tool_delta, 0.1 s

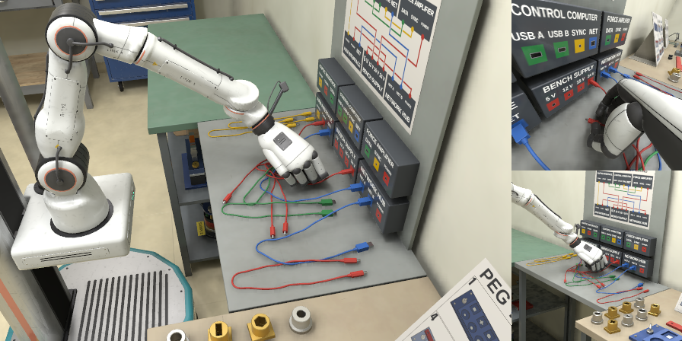R 138 763 948, 40 88 25, 54 -1 -84, 5, tips 24 48 155, 25 88 157, 9 61 105, -14 57 94, -31 56 85. Base. Camera 775, -2 62 78, 100 3 0

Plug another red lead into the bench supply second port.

R494500511500501500500t500500500i500499500m500500500r500500500l501500500
